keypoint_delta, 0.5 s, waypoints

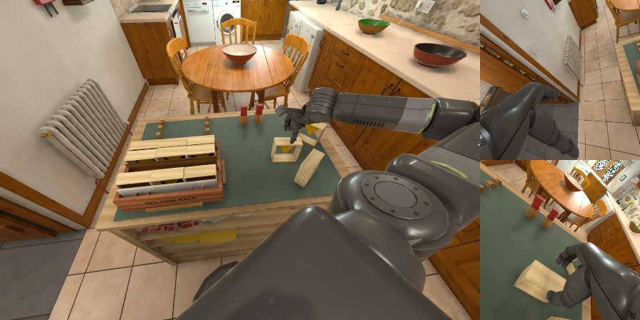R 197 449 503, 0 100 1, -4 -1 100, 55, tips 15 12 125, 24 81 125, 6 82 125, -9 40 66, -22 39 59. L -624 70 29, 0 100 0, 61 0 -79, 96, tips 15 12 123, 21 -106 124, 4 -106 125, -13 -107 122, -28 -104 102. Base. Head -38 50. Camera 601, 0 77 64, 100 0 0

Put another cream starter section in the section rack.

R501530499t500500500i500500500m500500500r500500500l500500500 L500500500 B500500500 E499500
